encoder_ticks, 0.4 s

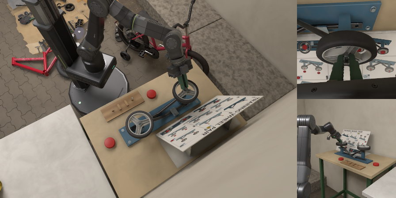R joints -1 31 64 -30 56 45, 709 -139 154, 51 -41 -75, 57 82 -5, 10. Torso joints 242. Camera 688 -628 964, -13 40 -91, 93 36 3
2040,2397,2774,1705,2680,2564,10,242

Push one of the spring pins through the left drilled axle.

2038,2391,2787,1693,2667,2576,25,242
